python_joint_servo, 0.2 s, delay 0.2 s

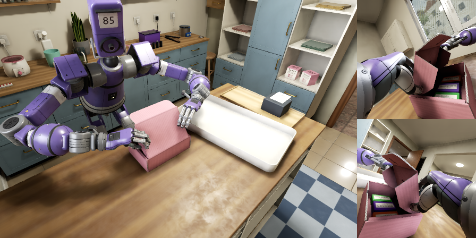R joints 94 61 -59 105 134 -29 -47, 557 -91 117, 21 68 -70, 44 58 69, 33, tips 15 24 124, 21 73 126, 4 70 125, -12 66 121. L joints 80 61 -43 110 119 -29 -34, 549 107 116, 26 -66 -70, -49 54 -69, 39, tips 15 -20 125, 21 -73 125, 4 -74 125, -12 -74 122. Torso joints 301. Base. Camera 1107 -360 685, -63 50 -60, 61 79 3
right.servo_j([1.634, 1.059, -1.030, 1.841, 2.337, -0.498, -0.821])
right.gripper.move(0.033)
right.move_thumb(0.015, 0.024, 0.124)
right.move_index(0.021, 0.073, 0.126)
right.move_middle(0.004, 0.070, 0.125)
right.move_ring(-0.012, 0.066, 0.121)
left.servo_j([1.392, 1.065, -0.744, 1.926, 2.072, -0.514, -0.596])
left.gripper.move(0.039)
left.move_thumb(0.015, -0.020, 0.125)
left.move_index(0.021, -0.073, 0.125)
left.move_middle(0.004, -0.074, 0.125)
left.move_ring(-0.012, -0.074, 0.122)
torso.move(0.301)
base.move(0.000, 0.000, 0.000)

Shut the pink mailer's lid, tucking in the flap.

right.servo_j([1.619, 1.070, -1.027, 1.861, 2.336, -0.488, -0.824])
right.gripper.move(0.032)
right.move_thumb(0.015, 0.023, 0.124)
right.move_index(0.021, 0.071, 0.125)
right.move_ring(-0.012, 0.067, 0.121)
left.servo_j([1.374, 1.075, -0.741, 1.944, 2.072, -0.503, -0.600])
left.gripper.move(0.037)
left.move_index(0.021, -0.070, 0.125)
left.move_middle(0.004, -0.073, 0.125)
